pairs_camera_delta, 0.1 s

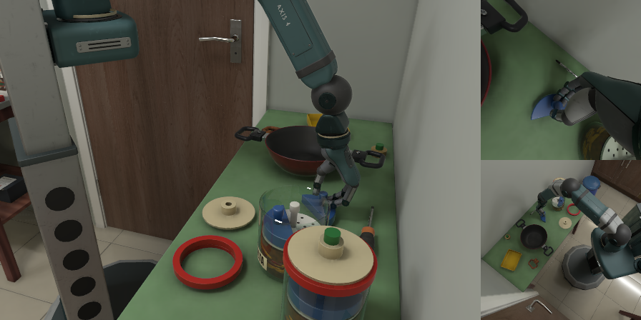R 182 78 866, -42 67 61, 79 60 -12, 16, tips 16 33 124, 24 64 125, 6 63 124. Base. Camera 531, 0 -88 -48

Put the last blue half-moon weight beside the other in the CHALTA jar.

position x=+0 y=+0 z=+0 grip=+5 thumb thumb_x=+0 thumb_y=-3 thumb_z=+0 index index_x=+0 index_y=+3 index_z=+0 middle middle_x=+0 middle_y=+4 middle_z=+0 | base forward=+0 left=+0 turn_left=+0.0
